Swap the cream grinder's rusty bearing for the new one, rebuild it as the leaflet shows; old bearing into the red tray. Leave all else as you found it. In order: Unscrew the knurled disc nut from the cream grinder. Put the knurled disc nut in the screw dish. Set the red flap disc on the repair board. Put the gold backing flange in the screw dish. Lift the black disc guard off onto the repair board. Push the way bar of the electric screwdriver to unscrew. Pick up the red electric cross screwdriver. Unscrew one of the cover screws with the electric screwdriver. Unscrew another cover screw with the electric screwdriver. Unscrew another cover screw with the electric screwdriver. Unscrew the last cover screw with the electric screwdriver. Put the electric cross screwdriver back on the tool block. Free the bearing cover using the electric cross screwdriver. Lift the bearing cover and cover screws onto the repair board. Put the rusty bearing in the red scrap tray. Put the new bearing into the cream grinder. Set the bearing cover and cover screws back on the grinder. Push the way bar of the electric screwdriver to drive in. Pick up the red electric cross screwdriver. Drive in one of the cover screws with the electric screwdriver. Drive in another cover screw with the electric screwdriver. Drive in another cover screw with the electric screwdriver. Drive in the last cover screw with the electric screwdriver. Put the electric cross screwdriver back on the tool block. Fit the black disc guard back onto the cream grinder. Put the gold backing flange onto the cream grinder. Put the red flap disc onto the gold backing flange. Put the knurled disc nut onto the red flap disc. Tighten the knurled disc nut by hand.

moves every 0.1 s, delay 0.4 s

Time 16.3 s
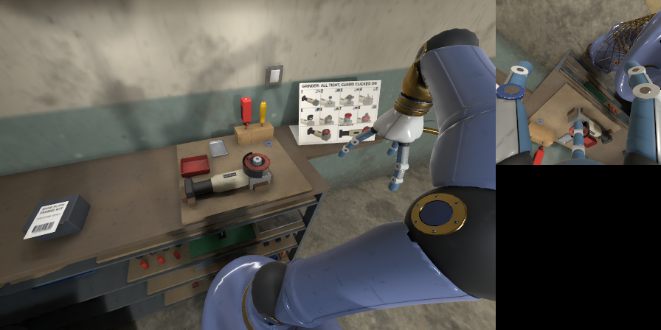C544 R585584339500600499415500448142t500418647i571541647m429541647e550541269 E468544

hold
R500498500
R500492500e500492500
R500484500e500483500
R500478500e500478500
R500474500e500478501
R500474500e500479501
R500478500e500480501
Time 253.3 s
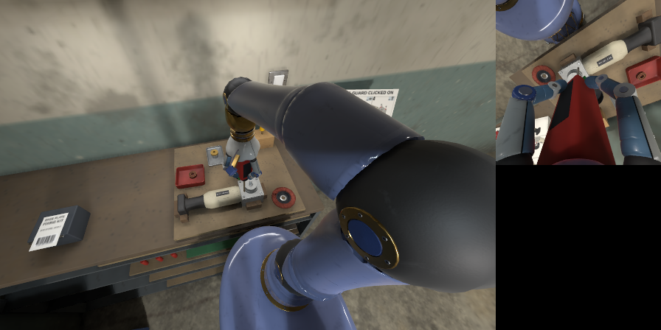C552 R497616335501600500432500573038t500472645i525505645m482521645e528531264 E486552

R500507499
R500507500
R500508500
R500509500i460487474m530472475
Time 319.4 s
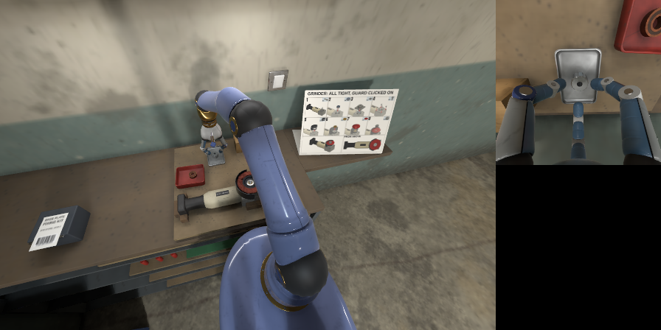C552 R462658400499600500405499530044t500470646i526515647m474515646e501567334 E486552

R500509499
R500503500
hold
Rt500502500i498499500m502499500
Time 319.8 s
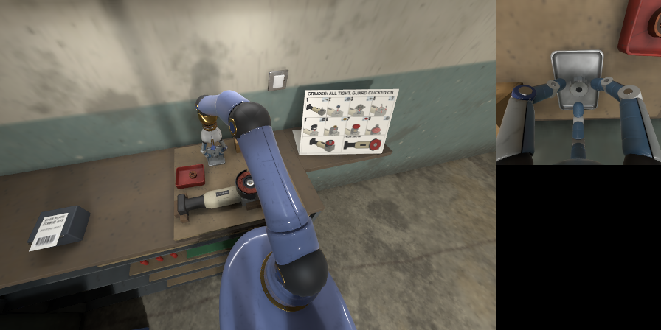C552 R461664399499600500405499530044t500470646i526515647m474515646e500570335 E486552

Rt500504500i496497500m503498500
Ri496497500m503498500
Rt500504500i496497500m503498500
Rt500504500i495498500m503498500
Rt500504500i495498500m503498500
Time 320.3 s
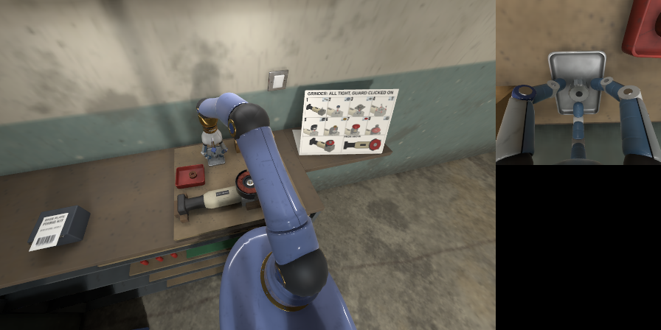C552 R461665400499600500405499530042t500471646i525515647m475514646e500570335 E486552

Rt500504501i500501500m504498501
Rt500499500
Rt500501500i497498499m501500500
Rt500506497i490494496m507496496
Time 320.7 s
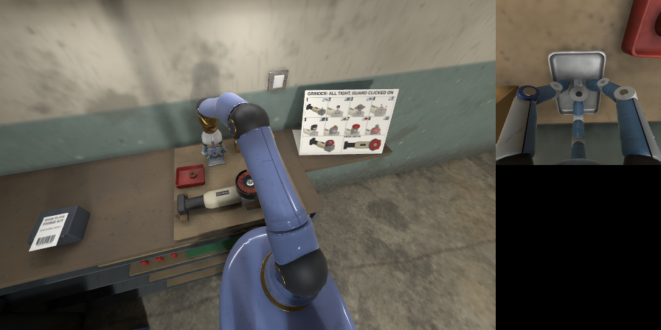C552 R461665399499600500405499530031t500476646i520512647m479512646e500570335 E486552

Rt500510496i486491494m511493494
hold
hold
Rm511494495
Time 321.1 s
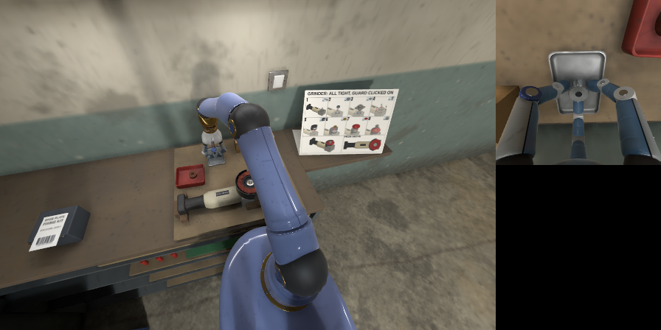C552 R461665400499600500405499530030t500476647i520512647m480511647e500570335 E486552

Rt500509496
Rt500510496i487493494
Rm512494494
R500498500i486492493
R500491500t500510496m513493494
R501482499500498500500t500511496
R505472493500488500500i485492493
R510466486500476500500t500512495i484491492m514492493
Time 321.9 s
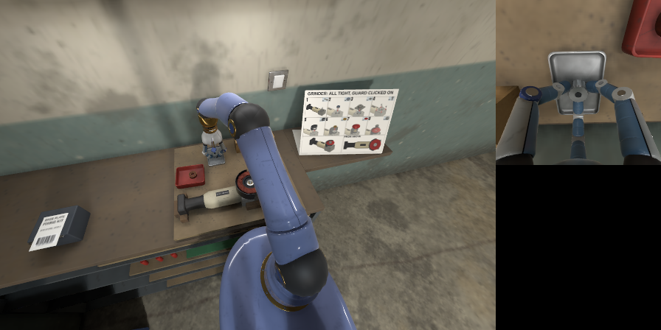C552 R461665399499600500405499530028t500478646i519511646m481510646e500570335 E486552

R517469473500470500500i483490491m515492492
R525475463500467500500
R529478458500466500500
R530478457500466499500t500512495
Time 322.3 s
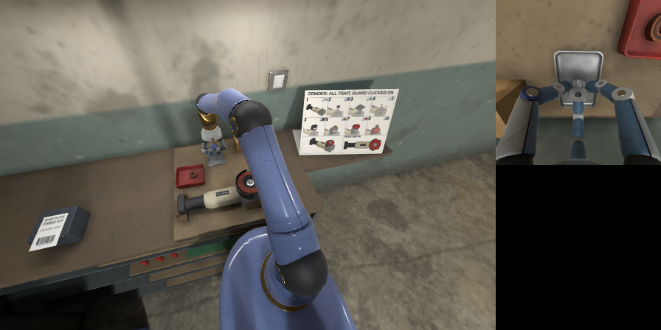C552 R463656397499600500402499518027t500478646i518511646m481511646e504563331 E486552

R529479457500466499500
R529480457499466499500
R529480457499466499500
R530479457499466499500
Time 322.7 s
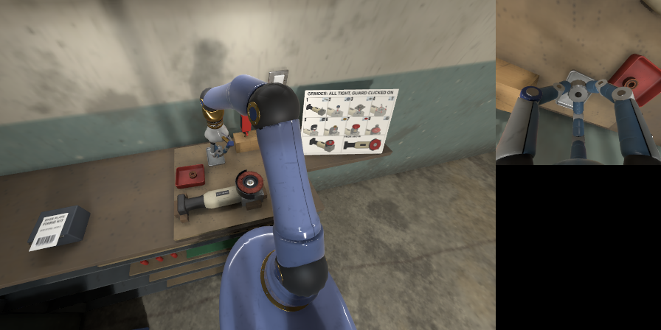C552 R475645380499600501407500463027t500478646i519511646m482510646e516547318 E486552

R530479457499466499500
R529481458499466499500
R525489463499466499500
R520499470499468500500
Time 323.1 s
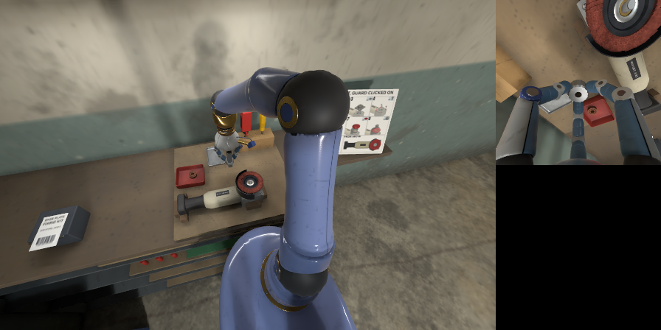C552 R487636361500600501437501423027t500478646i519511646m482511646e524536298 E486552

R513509482498475500500m514492493
R506514492499483499500
R501510498499491499500
R500503500500497500500
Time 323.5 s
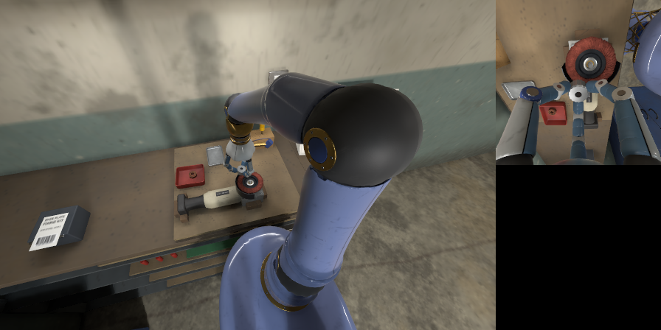C552 R497631346500600501476501403027t500478646i519511646m482511646e525531278 E486552

hold
hold
R500499500
hold
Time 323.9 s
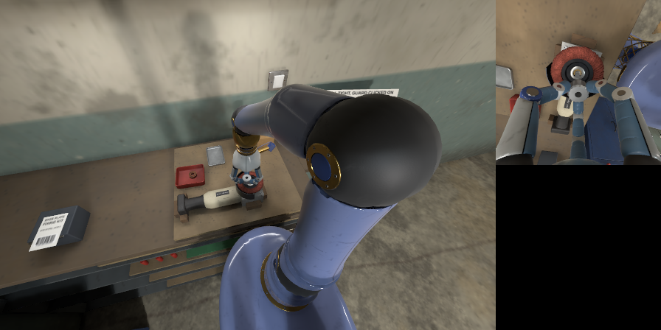C552 R499636343500600500498500400027t500478646i519511646m482510646e525531278 E486552

hold
R504501503
R508503505
R509505505
R506507504
R503507502
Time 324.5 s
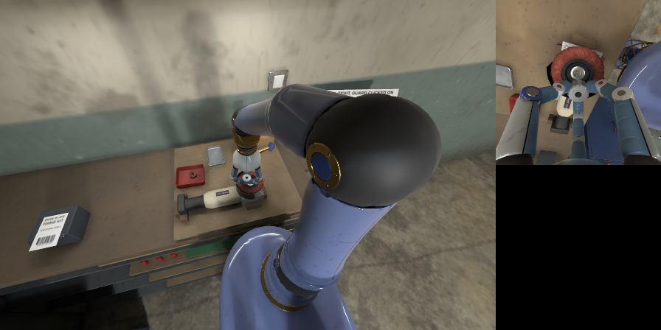C552 R499636343500600500498500400027t500478646i519511646m482510646e525531278 E486552

R501505501t500513494i482491491m513492494
R501505500
R500506500
hold
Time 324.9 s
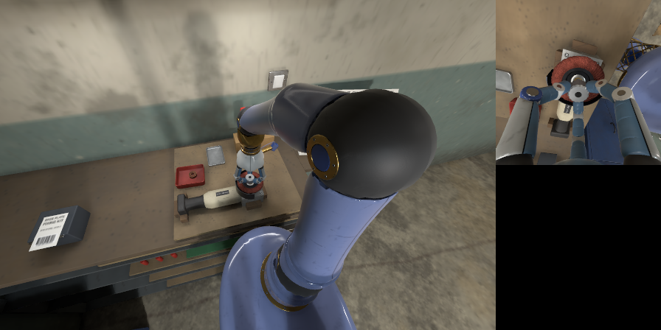C552 R502639345500600500498500400027t500478646i519511646m482510646e526532281 E486552

hold
hold
R500500500500524500500
R500500499500548500500
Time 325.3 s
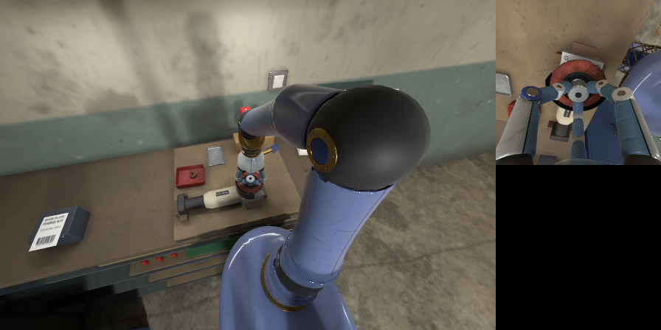C552 R503641345500600500498500400027t500479646i518512646m481510646e526532282 E486552

R499500499500557500500
R499500500499558500500
R500500500499558500500
R500500500500558500500
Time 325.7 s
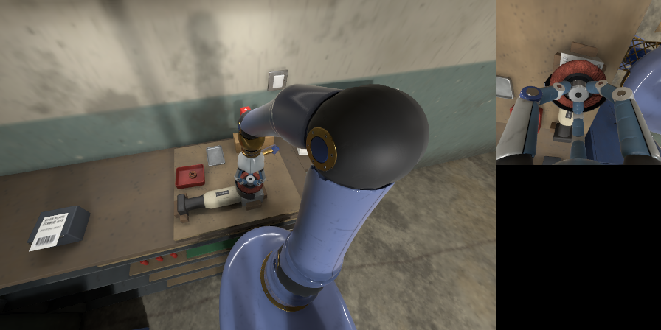C552 R503641345500600500474500404027t500478646i518512646m481511646e526532282 E486552

R500500500500558500500
R500500500500558500500
R500500500500558500500
R500500500499558500500
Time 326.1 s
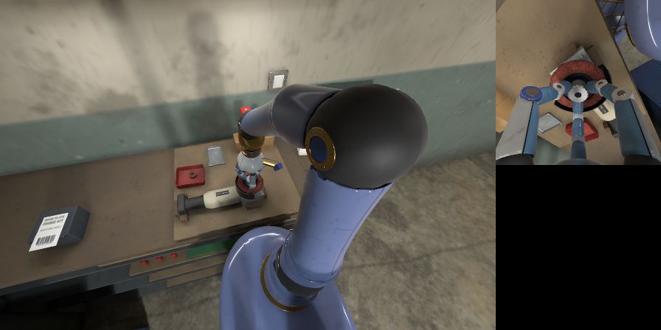C552 R503641345500600500410500457027t500478646i518511646m481510646e526532282 E486552

R500500500499558500500
R500500500500557500500
R500500500500557500500
R500500500500558500500
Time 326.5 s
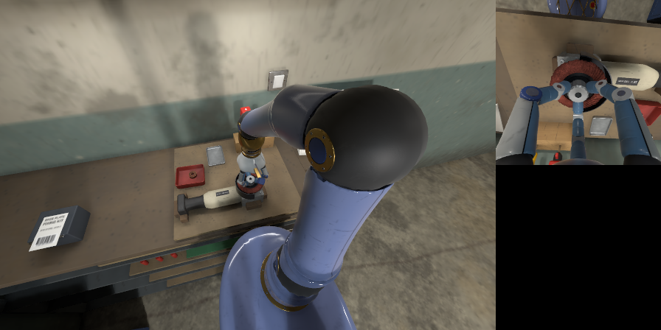C552 R503641345500600500414500551027t500478646i518512646m481510646e525532282 E486552

R500500500500558500500
R500500499500558500500
R500500500499558500500
R500500500499558500500t499512495i483489491m515493493
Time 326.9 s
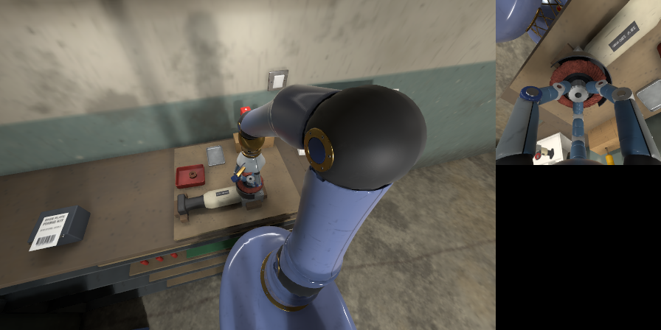C552 R503641345500600500483500599027t500478646i518511646m481510646e525532282 E486552

R500500499500558500500
R500500499500558500500
R500500500500558500500
R500500500500558500500
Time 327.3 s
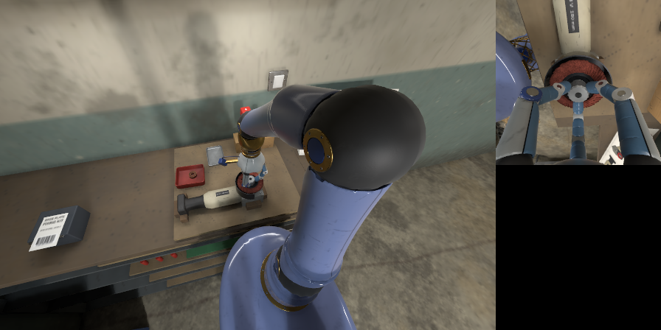C552 R503641345500600500565500576027t500479646i518511646m481511646e525532282 E486552

R500500499500558500500
R500500500500558500500
R500500500500557500500
R500500500500554500500
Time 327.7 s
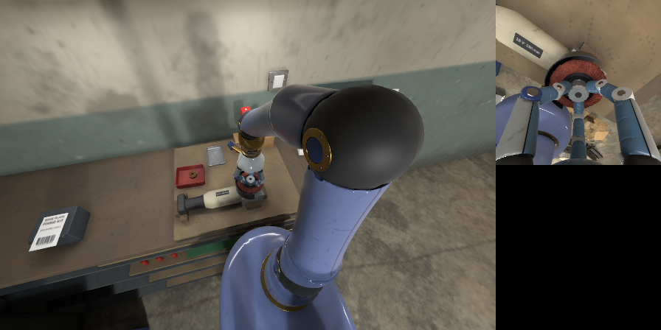C552 R503641345500600500600500500027t500478646i518511646m482511646e525532282 E486552

R500500500500534500500t499512495i483491491m514491493
R500500500500512500500
hold
hold
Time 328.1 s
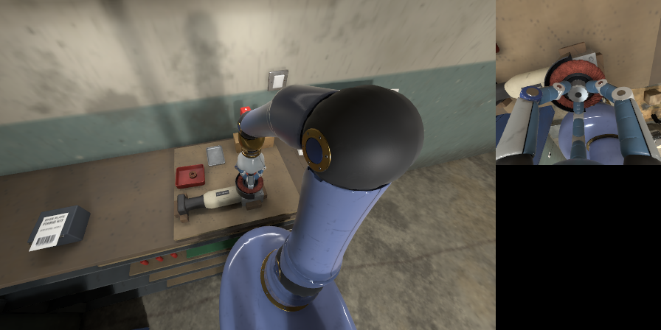C552 R503641345500600500573500432027t500478646i518511646m482511646e525532282 E486552

R499500500500497500500t499510496i487493494m511494495
R499500500500491500500t500503499i495498498m504498499
R500500500500472501500t500499500i501500500m499500500
R500500500500453501500t500499500m499501500
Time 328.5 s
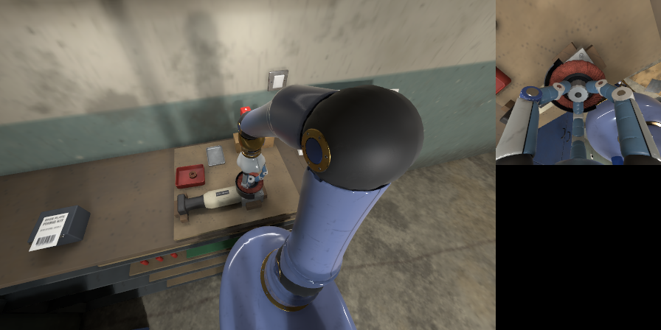C552 R503641345500600500558500418027t500478646i518511646m481511646e525532282 E486552

R500500500500444500500t500498500i502500500m499501500
R500500500500443500500t500498500i502500500m499502500
R500500500500443500500t500497500i503500500m498502500
R500500500501443500500
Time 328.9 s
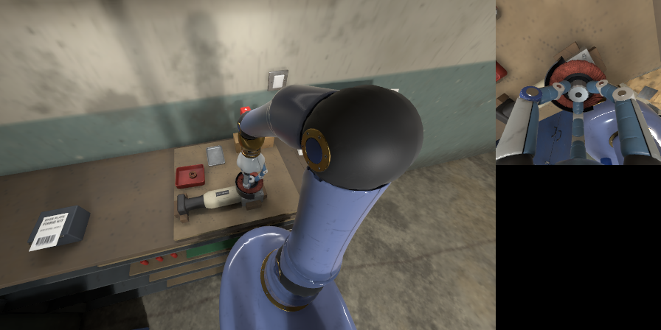C552 R503641345500600500585500447031t500477646i520513647m479511647e525532282 E486552

R500500500501442500500
R500500500500442500500i501501500m499501500
R500500500500443500500t500499500i501501500m499501500
R500500500500443500500
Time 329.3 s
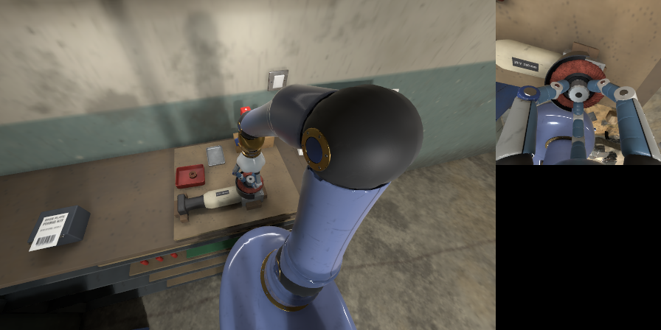C552 R503641345500600500598500519035t500474646i522513647m478513647e525532282 E486552

R500499500500442500500m499500500
R500499500500442500500
R500500500500443500500
R500500500500443500500
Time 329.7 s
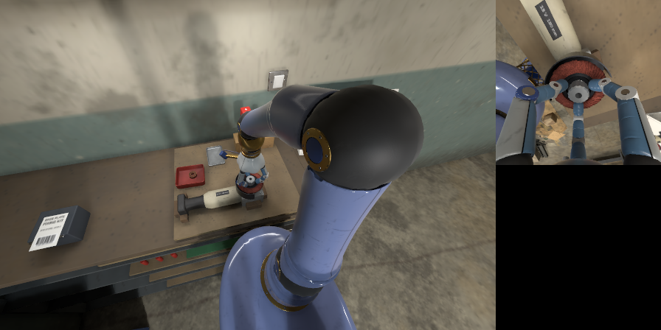C552 R502641345500600500539500592039t500473646i524514647m477514647e525532282 E486552

R500500500500443500500
R500500500500443500500
R501500500500443500500
R501500500500442500500
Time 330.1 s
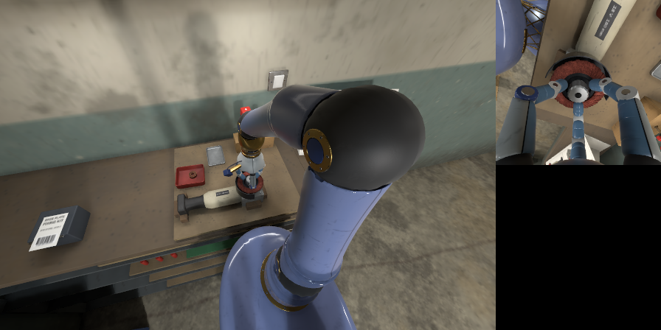C552 R502641345500600500465500594039t500472646i524514647m476514647e525532282 E486552

R500500500500442500500
R499500500501443500500
R500499500501443500500
R501499500500443500500
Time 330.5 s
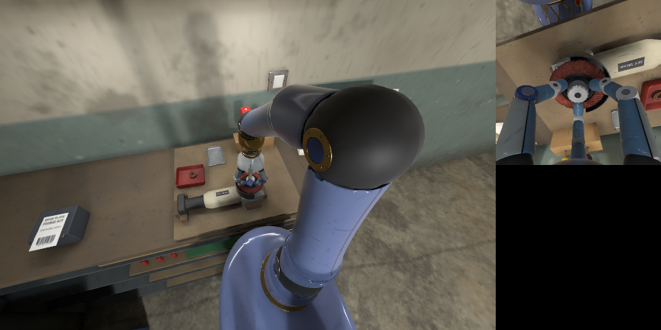C552 R503641345500600500403500524039t500472646i524514647m476514647e525532282 E486552

R500500500500443500500
R500500500500442500500
R500500500501442500500
R500500500501445500500t500503500i497498500m503499500
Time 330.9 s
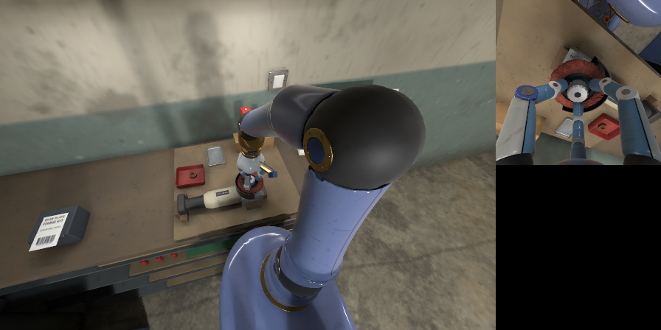C552 R503641345500600500412500452039t500472646i524514647m476514647e525532282 E486552

R500500500500460500500t500505500i495497500m505497500
R500500500500478500500
R500500500500494500500t500505500i495497500m505497500
R500500500500507500500t500499500i499499500m505497500
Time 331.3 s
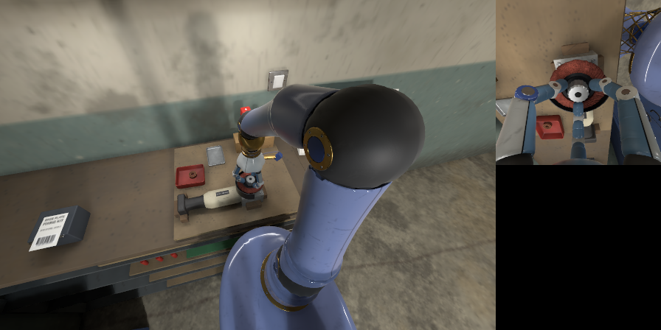C552 R503641345500600500480500402039t500472646i524514647m476514647e525532282 E486552

R500500500500529500500t500505498i493495497m506497497
R500500500500549500500t500510496i487492493m512493494
R500500500500557500500t500513495i483491492m514491492
R500500500500558500500t500513494i482492491m515489491
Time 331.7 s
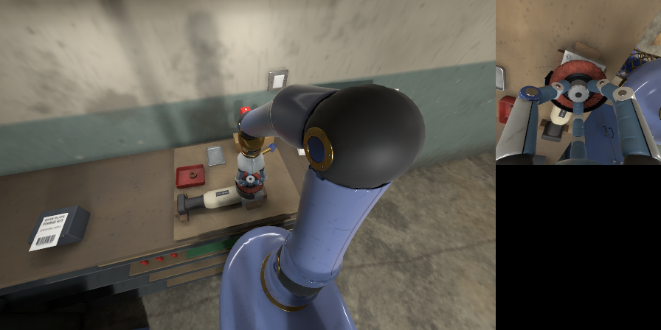C552 R503641345500600500506500400031t500477647i520512648m480511647e525532283 E486552

R500500500499559500500
R500500500499559500500m514489492
R500499500500558500500t500512495
R500499499500558500500
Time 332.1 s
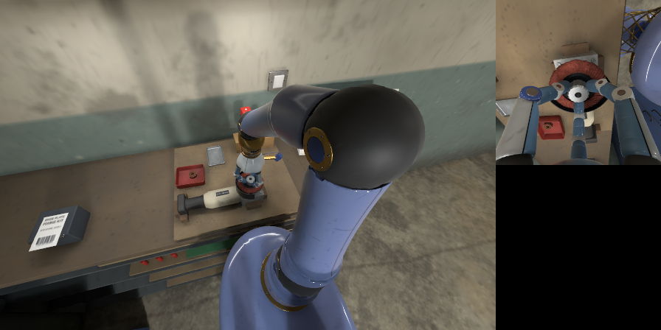C552 R503641345500600500440500420027t500478646i519510647m482511646e525532282 E486552

R500500499499559500500
R500500500499559500500
R500499500500558500500
R500499499500558500500
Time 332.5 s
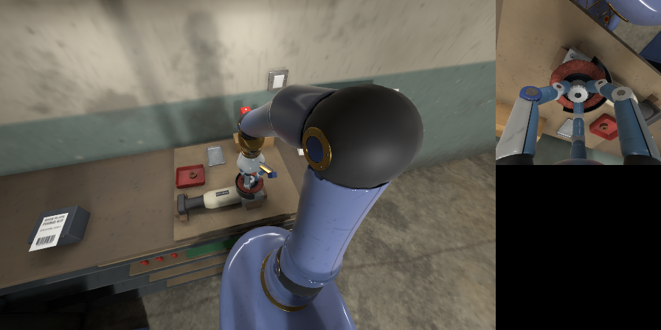C552 R503641345500600500400500495027t500478646i518511646m482511646e525532282 E486552

R500500499500559500500
R500500499500559500500
R500499499500558500500
R500499499499558500500
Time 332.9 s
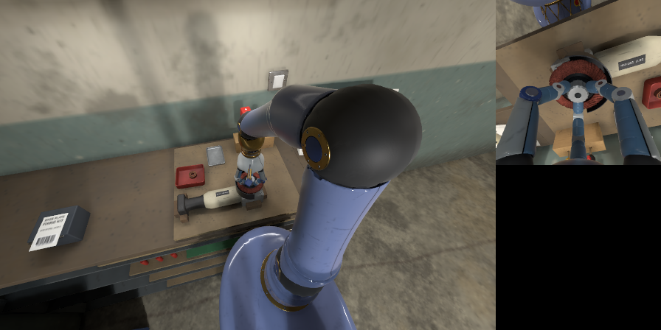C552 R503641345500600500432500573027t500478646i518511646m481511646e525532282 E486552

R500500499499559501500
R500500499500559500500
R500499499500558500500
R500500499500558500500
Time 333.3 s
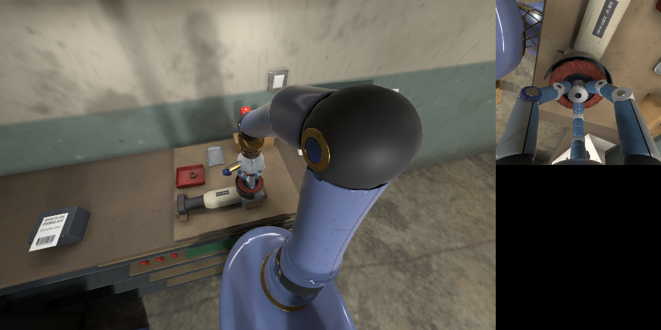C552 R503641345501600500513500599027t500478646i518511646m481511646e525532282 E486552

R500500499500559500500
R499499499500559500500
R499499499500559500500
R499500500500559500500i484491492m515488491
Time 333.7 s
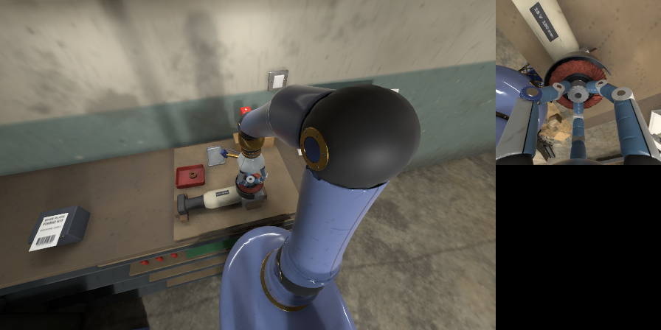C552 R503641345500600500585500553027t500478646i518511646m482511646e524532282 E486552

R499500500500558500500
R499499500500554500500
R499499500500534500500
R500500500500513500500
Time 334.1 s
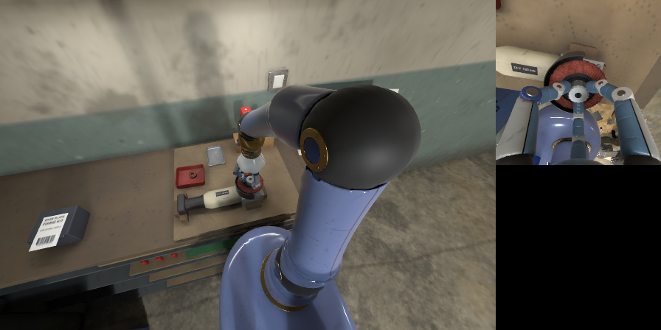C552 R503642345500600500591500458027t500478646i518511646m482511646e524532282 E486552

hold
R499499500t500510496i486493493m512490493
R499499500500499500500t500506497i492496496m507493496
R499499500500496501500t500502499i497499499m502498499
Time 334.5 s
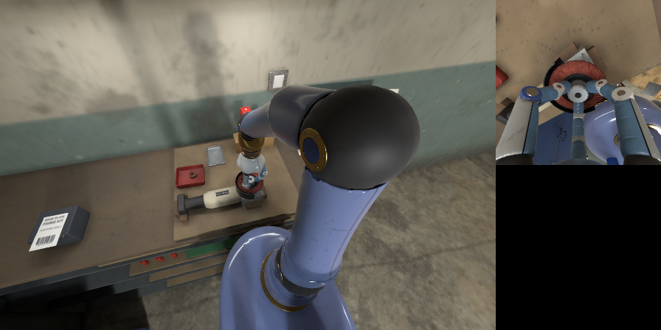C552 R503642345500600500558500418027t500478646i518511646m482511646e524532282 E486552

R499498500500490501500t500499500i500499500m499500500
R499498500500472500500t500499500i501500500m499501500
R499499500500453500500t500498500m499501500
R500500500500445500500t500498500i501500499m499501500
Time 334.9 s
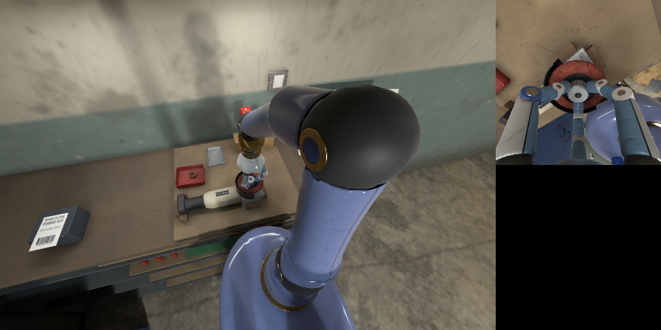C552 R503641345500600500559500420029t500477646i519512647m481511646e524532282 E486552

R500500500500443501500t500497500i502500499m497502500
R500500500501442501500
R500500500501442500500t500499500i502500500
R500499500501443500500i502501500
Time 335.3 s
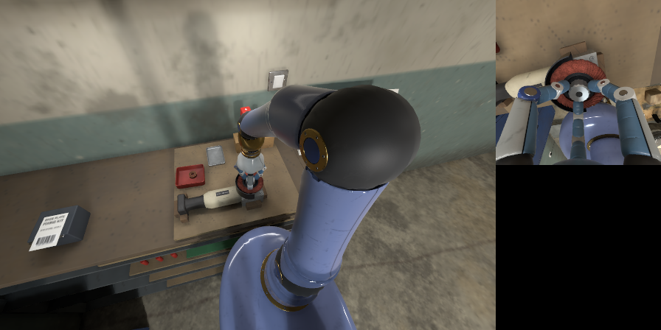C552 R502641345500600500597500477034t500475646i521513647m479512647e524532282 E486552

R500499500500443500500t500499500m499501500
R500500500500443500500
R500500500500443500500
R500500500500442500500
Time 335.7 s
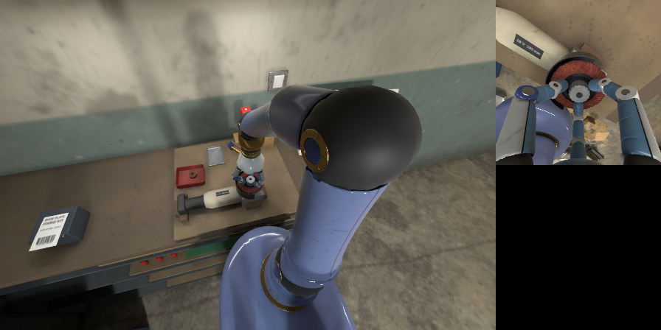C552 R502641345500600500581500559038t500473646i524514647m477513647e524532282 E486552

R500500500501442500500
R500500500501443501500
R501500500500443500500
R500500500500443500500
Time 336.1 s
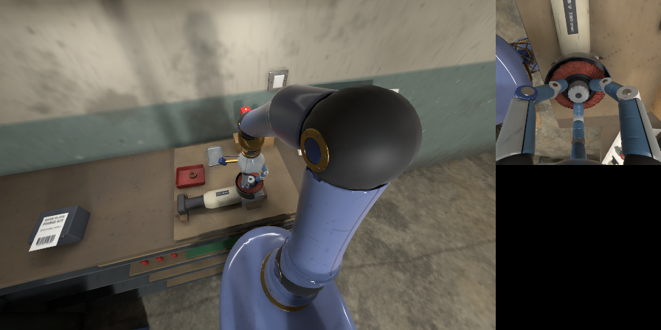C552 R502641345500600500507500600040t500472646i524514647m476514647e524532282 E486552

R500500500500443500500
R500499500501442500500
R500499500501442500500
R500500500500443500500
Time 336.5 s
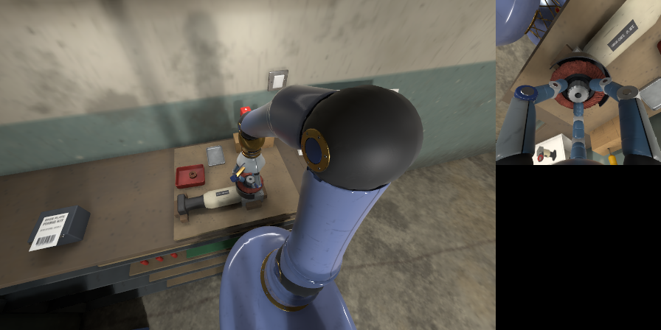C552 R502641345499600500437500578040t500472646i524514647m476514647e525532282 E486552

R500500500500443500500
R500500500501443500500
R500500500501442500500
R500500500501442500500
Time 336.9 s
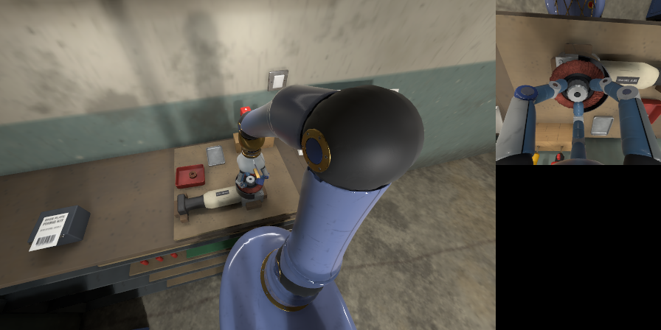C552 R502641345500600500400500503040t500472646i524514647m476514647e525532282 E486552

R500500500500443500500
R500499500500443500500
R500500500501446500500t500502500i498499500m502498500
R500500500501460501500t500504500i496497500m504497500
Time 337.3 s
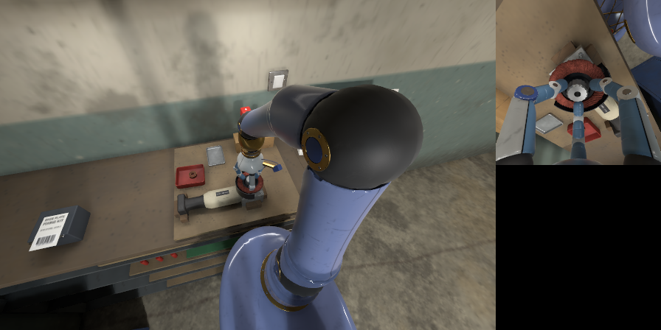C552 R502641345500600500433500426040t500472646i524514647m476514647e525532282 E486552

R501500500500477500500m504497500
R501500500500493500500t500504500i496497500m505497500
R500500500500508500500t500504500i496498500m505498500
R500500500500530500500t500499500i499500500m505498500
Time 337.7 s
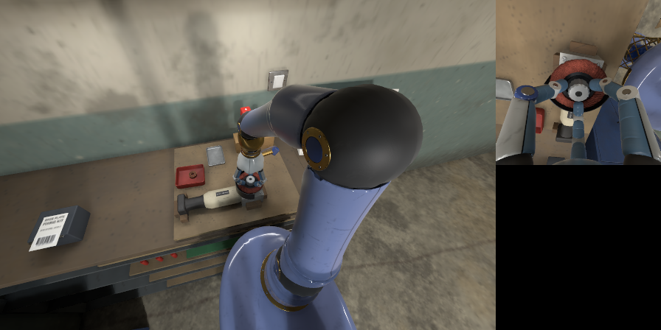C552 R502641345499600500502500400036t500474646i523513647m478513647e525532282 E486552

R500500500500548500500t500503499i495498498m504497498
R500500500499556500500t500508497i488495495m509493495
R500500500499558500500t500513494i483491491m515489491
R500500500499559500500t500513494i483492491
